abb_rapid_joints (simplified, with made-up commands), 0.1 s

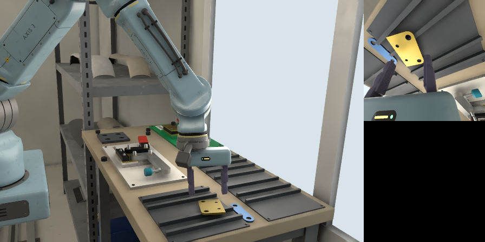R joints 40 37 7 107 -32 37 -91, 465 -315 41, 0 -15 -99, -91 42 -7, 58. Torso joints 529. Base. Camera 160 -897 352, 41 88 -24, 91 -42 3
MoveAbsJ [40.3,37.3,7.2,107.4,-31.8,37.3,-91.0], v10, fine, tool0;
g_MoveTo 57.7;
Set_torso [529.0];
Set_base [0.0,0.0,0.0];

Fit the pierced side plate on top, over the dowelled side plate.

MoveAbsJ [41.0,38.8,7.2,106.8,-32.9,35.4,-92.6], v150, fine, tool0;
Set_base [0.0,0.2,0.0];
